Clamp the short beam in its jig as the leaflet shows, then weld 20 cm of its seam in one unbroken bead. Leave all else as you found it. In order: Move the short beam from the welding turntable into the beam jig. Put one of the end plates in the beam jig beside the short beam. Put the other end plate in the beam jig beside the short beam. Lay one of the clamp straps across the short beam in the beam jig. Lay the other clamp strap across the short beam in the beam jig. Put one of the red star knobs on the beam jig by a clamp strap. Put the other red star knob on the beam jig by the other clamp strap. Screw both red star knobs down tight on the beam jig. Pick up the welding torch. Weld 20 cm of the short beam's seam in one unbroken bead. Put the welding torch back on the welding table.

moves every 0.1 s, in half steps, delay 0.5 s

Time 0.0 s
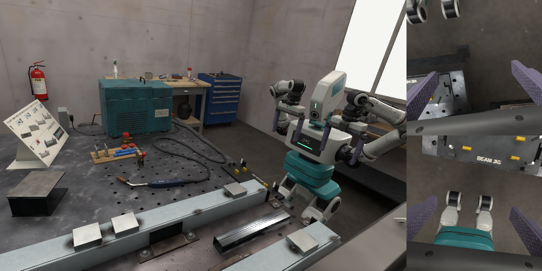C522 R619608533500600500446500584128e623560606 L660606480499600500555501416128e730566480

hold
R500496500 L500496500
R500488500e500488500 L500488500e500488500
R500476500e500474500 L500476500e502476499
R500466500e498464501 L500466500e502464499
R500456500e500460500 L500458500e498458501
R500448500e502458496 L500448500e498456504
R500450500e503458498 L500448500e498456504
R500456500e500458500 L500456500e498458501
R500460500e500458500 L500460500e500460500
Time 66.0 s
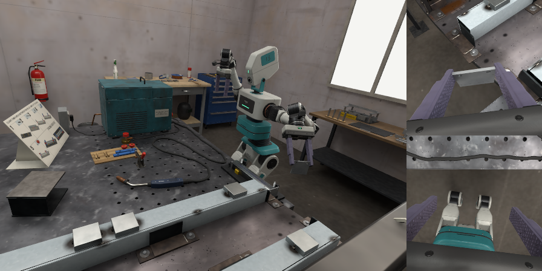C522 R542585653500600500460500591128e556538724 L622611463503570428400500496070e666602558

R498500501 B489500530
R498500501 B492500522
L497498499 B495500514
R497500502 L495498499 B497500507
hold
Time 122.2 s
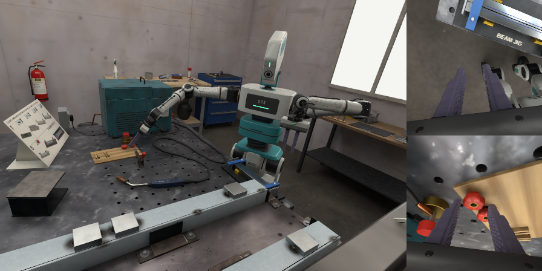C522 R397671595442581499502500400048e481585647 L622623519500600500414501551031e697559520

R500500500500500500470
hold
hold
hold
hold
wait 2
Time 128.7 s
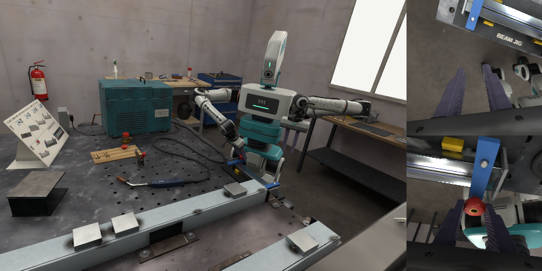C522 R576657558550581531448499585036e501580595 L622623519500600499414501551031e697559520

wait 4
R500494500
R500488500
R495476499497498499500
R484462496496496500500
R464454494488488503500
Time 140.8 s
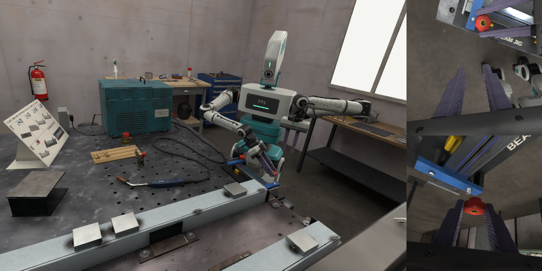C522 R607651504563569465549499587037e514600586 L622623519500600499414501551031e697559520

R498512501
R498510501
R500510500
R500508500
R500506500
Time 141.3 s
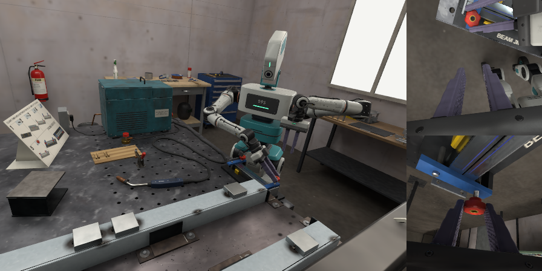C522 R610656500563569465549500587037e520603582 L622623519500600500414501551031e697559520

hold
hold
R500506500500500500511 L499500498500500500517
hold
L500500500
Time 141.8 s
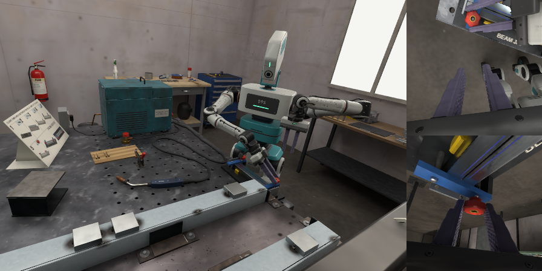C522 R610657500563569465549500587037e521604582 L622623519500600499414501551031e697559520

hold
R500500500
L500500500
R500498500
R500492500
R500482500
R499472503498496504500
R499464505492490507500
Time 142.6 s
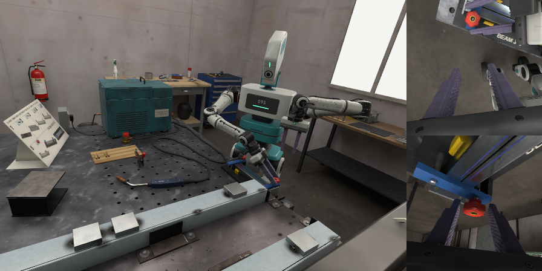C522 R610658500563569465549500587048e521604583 L622623519500600499414501551048e697559520

R494464510485480514500
R491474517479470519500
R490486522473460525500
R487498526469454530500
R486504527469452530500e491480501
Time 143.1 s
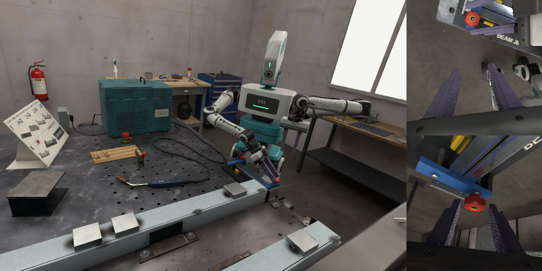C522 R609653500563570465547502588048e520601582 L622623519500600499414501551048e697559520

R487504529469450530500e489482504
R487504529469448530500e490482503
R486504527471448529500
R486504527472448528500
R484502528472446528500
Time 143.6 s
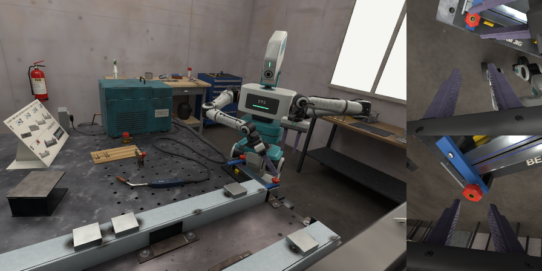C522 R607649505558574468516528595048e517597583 L622623519500600499414501551048e697559520

R484502528474444527500
R484502528474444527500
R484502528476444526500
R484502528477444528500e497476499
R486502527478444525500
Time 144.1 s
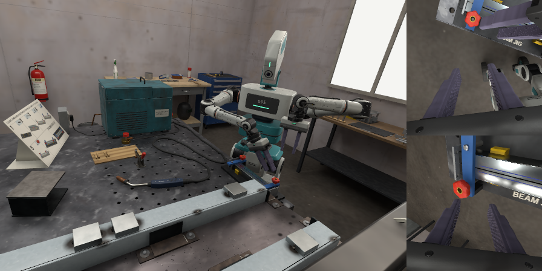C522 R603650513552581472462551577048e514592584 L622623519500600499414501551048e697559520

R484500528479442524500
R482500529479440524500
R484500528481440523500
R483500526483442522500
R484500528483442522500e495480503
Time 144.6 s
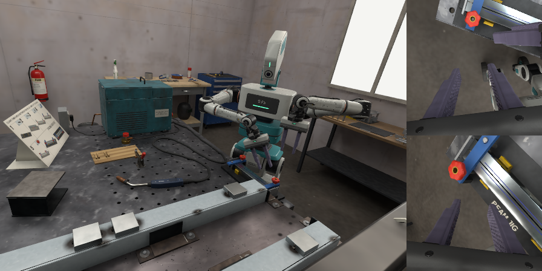C522 R598650521543588477416548525048e512587585 L622623519500600500414501551048e697559520

R484500528484440521500
R483498526486440520500
R483498526486440520500
R481498527486440520500
R481498527488438519500
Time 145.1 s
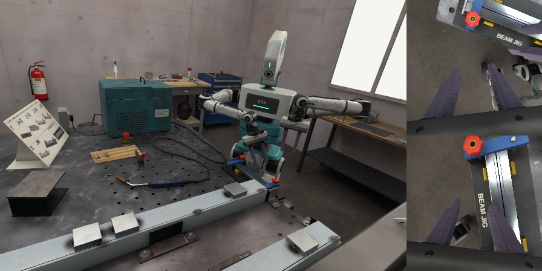C522 R594650528536592482409530472048e510585586 L622623519500600499414501551048e697559520

R483498526490438518500e499480503
R483498526492438518500e500482500 Le500500500
R482496529494438517500e500490500
R482496529493438516500e498486504
R481500527493438516500
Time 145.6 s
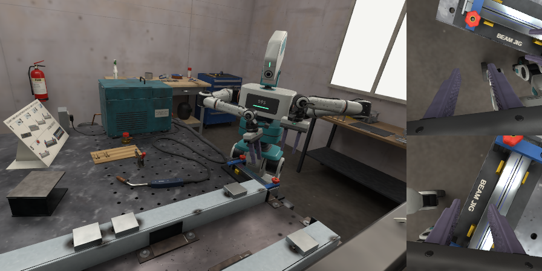C522 R589650537526596487441505420048e509581587 L622623519500600499414501551048e697559520

R481494527495438515500
R481492527496438514500
R481496527498436513500
R480496526499436514500
R480496526501436513500e500488500
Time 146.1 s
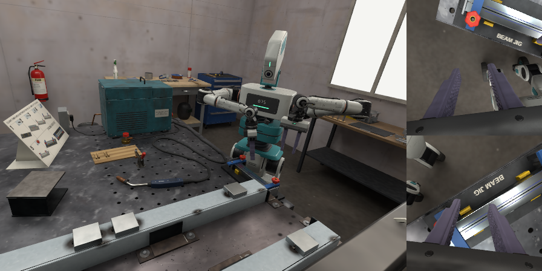C522 R585649544518598492491493401048e508577588 L622623519500600499414501551048e697559520

R481494527500438512500e499484503
R482496525502444511500
R484496521502452508500
R492496514501466506500
R494498510500480504500
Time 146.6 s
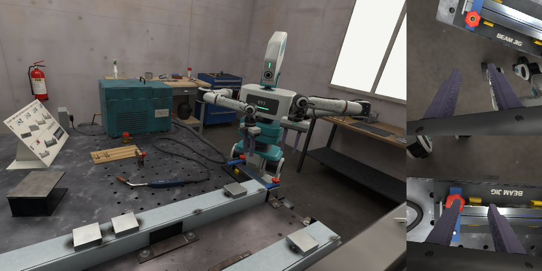C522 R579648552507600497555493417048e507574589 L622623519500600499414501551048e697559520

R498498504501490502500
L500500500500498500500
L499502498500492500500
L498504497500484500500
L495508496500468500500
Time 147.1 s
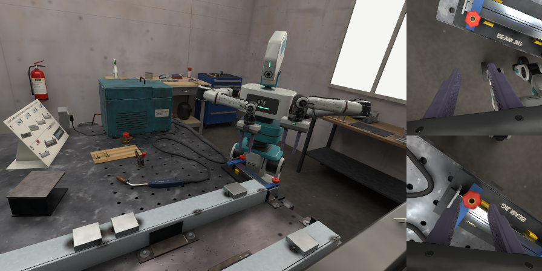C522 R575646557500600499586499448048e507573590 L622623519500600499414501551048e697559520

L493510492500454500500
L491512489500442500500e489492497
L490516487500436500500e489490497
L490516487500432500500e489494497
L492518486500430500500e486496496
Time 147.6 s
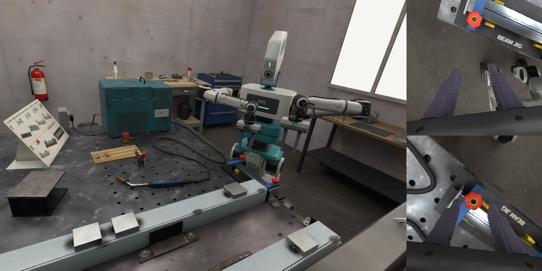C522 R575646557500600500587500451048e507573590 L622624518500600499410501543048e696559520

L489516486498432501500
L489516486498432501500
L490518487500432500500
L490518487500432500500
L489518486500432500500e486492496
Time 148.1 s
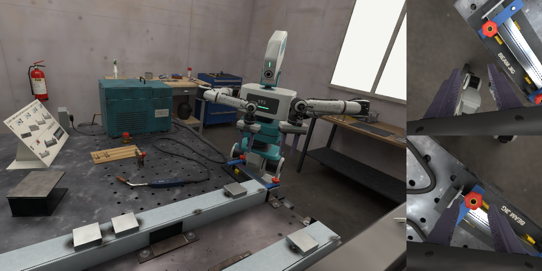C522 R575646557500600500587500451048e507573590 L619628516501600500400501492048e694558519

L489516486498430501500
L489516486498430501500
L490518487500432500500
L489518486500432500500e486496496
L489518486500432500500e486496496
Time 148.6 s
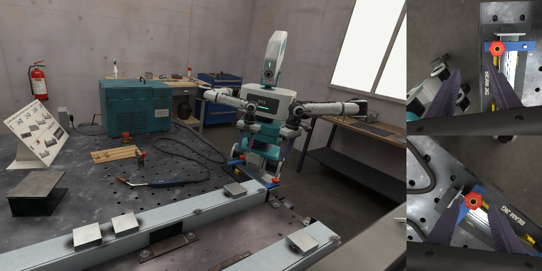C522 R575646557500600500587500451048e507572590 L616633512501600500430501428048e690557517

L490516487500432500500e486496496
L490516487498430501500e489496497
L489516486498430501500e489496497
L489516486500432500500e486498496
L490518487501432502500e486500496
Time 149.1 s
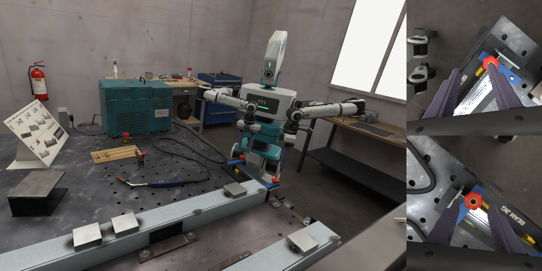C522 R575646557500600500587500451048e507573590 L614637508501600500483500402048e687557516

L490518487500432500500e486498496
R500500500 L490516487500440500500e486498496
L493514488500448500500e492506495
L495508491500462500500e499516494
L497504495500478500500e501516495
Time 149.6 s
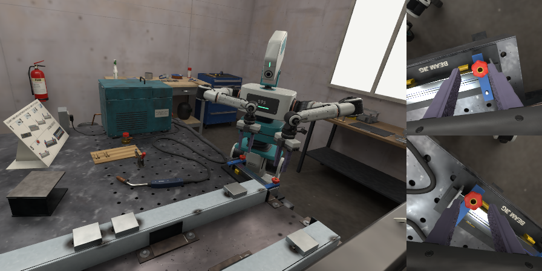C522 R575646557500600500587500451048e507573590 L611642504500600500547500412048e683556515

L499502498500490500500
hold
hold
R500506500 L500506500
R500512500 L500512500
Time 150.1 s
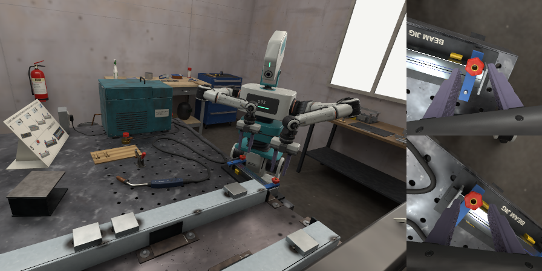C522 R575646557500600500587500451048e507573590 L608646501500600501585500447048e680558514

R498520501 L499522498
R497528499 L499528498
R497534499 L499532498
R500536500 L499534498
R500530500 L499530498
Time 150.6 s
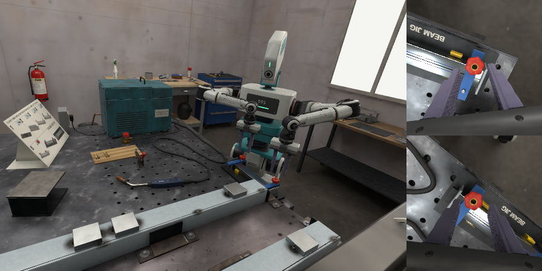C522 R575647557500600500587500451048e507573590 L608646501500600500587500451048e680559513

R499524498 L498524501
R500516500 L500514500
R500510500 L500508500
L500504500
L500502500
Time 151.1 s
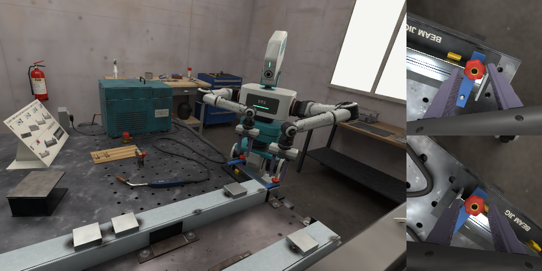C522 R575655558500600500587500451048e507577589 L608654500500600501587500451048e678562512

hold
hold
R500500500500500500474 L500500500500500500474
hold
hold
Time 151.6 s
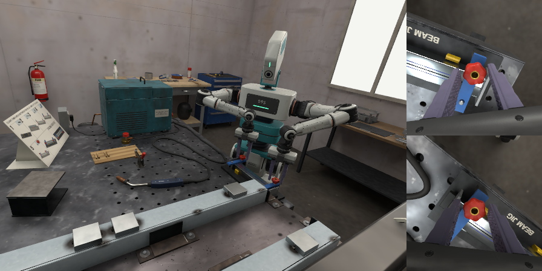C522 R574659557500600500587500451048e507580589 L608658500500600500587500451048e677564511

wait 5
R500500500500544500500e502494499 L498500501500538500500e503498501
R500500500500588500500 L498500501500578500500
R500500500500602500500 L498500501500590500500
R500500500500602500500 L498500501501592502500e504504500
R500500500499602498500 L498500501501592502500
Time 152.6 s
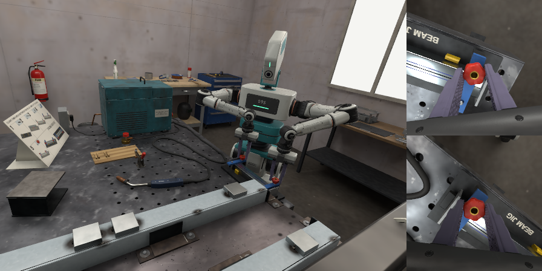C522 R574659557500600500587500451036e507580589 L608658500500600500587500451038e677564511

R500500500501602497500e498494501 L498500501500592500500
R500500500501602497500 L498500501500592500500
R500500500499602498500 L498498501501592502500
R500498500499604498500 L498498501501592502500
R500498500499604498500e499500503 L498498501500592500500
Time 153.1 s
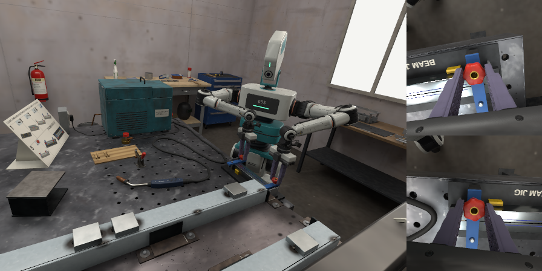C522 R574659557500600500533500406036e507580589 L608658500500600500541500409038e678565511

R500498500499602498500 L498498501500592500500e501504502
R500498500499602498500 L498498501500590500500
R500498500499602498500 L498498501500590500500
R500498500499604498500 L500498500502592499500e502504499
R500498500499604498500 L500498500502592499500
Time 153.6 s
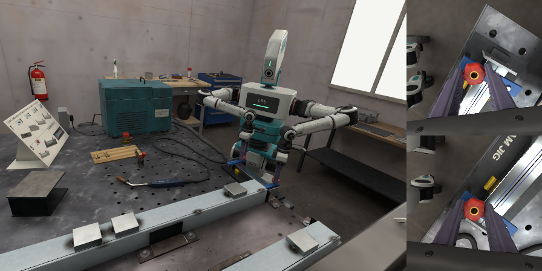C522 R574659557500600500441500420036e507580589 L608658500500600500456500410038e678567511

R500498500499602498500 L500498500502592499500e500500500
R500498500499602498500 L500498500500592500500
R500498500499602498500e495500503 L500498500500592500500
R500498500497602499500 L500498500500590500500
R500498500497604499500e498496504 L500498500500590500500e503500501
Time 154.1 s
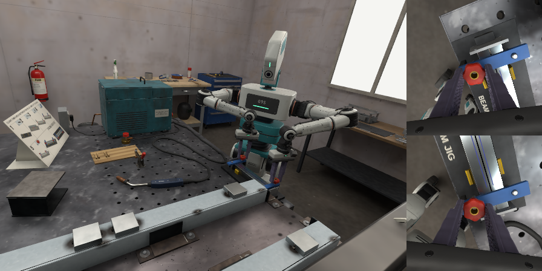C522 R574659557499600501400499504036e507580589 L608658500500600500403500476038e679569511

R500498500499604498500 L500498500500592500500
R500498500497596499500 L500498500500586500500
R500498500497560499500 L500498500500554500500
hold
hold
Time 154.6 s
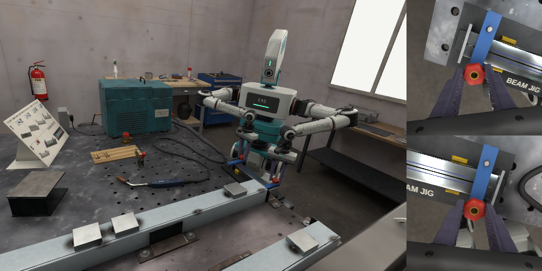C522 R574659557499600501456499590036e507580588 L608658500500600500424500565038e679569511

hold
hold
hold
R501496502
hold
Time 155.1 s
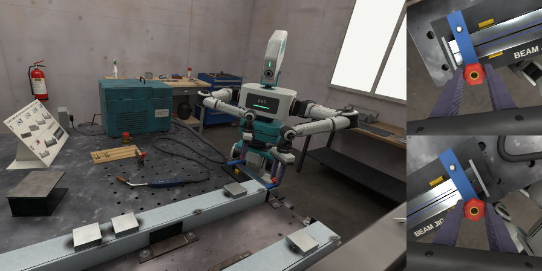C522 R574659557500600501511499599036e507581589 L608658500500600500465500594038e680570511

hold
R501496502497500499512 L500498500500500500511
R500498500
L501500502
R500498500497492499500 L501500502500492500500
R500500500500456500500e497492502 L501500502500456500500
R500500500500416500500 L500500500500416500500
R500500500500396500500 L500500500500396500500e496496500
R501500502500394500500 L500500500502394499500
R500500500498394501500 L500500500500394500500e496494500
R500500500499394503500 L500500500500394500500
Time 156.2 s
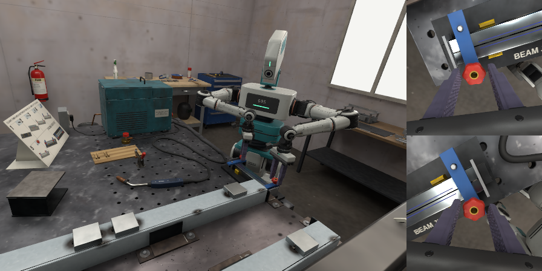C522 R574659557500600500504500600048e507581589 L608658500500600499459500591049e680570511

R500500500501394502500 L501500502500394500500e494488501
R500500500501394502500 L501500502500394500500
R500500500500394500500e500494500 L498500501500394500500
R500500500500394500500 L500500500500394500500
R500500500498394501500 L500500500500394500500
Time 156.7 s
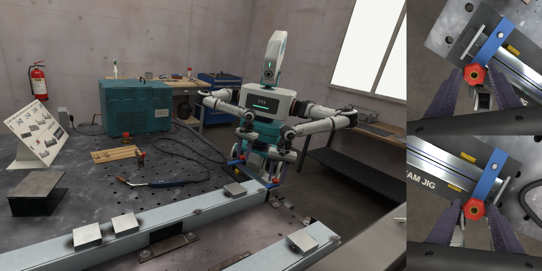C522 R574659557500600500419500559048e507580589 L608658500500600500401500517049e679569511

R500500500498394501500 L500500500500394500500e498496501
R500500500501394502500 L500500500502394499500
R500500500501394502500e502494499 L500498500500394500500e494490501
R500500500500394500500 L500500500500394500500
R500498500498392501500 L500500500500394500500e498492501
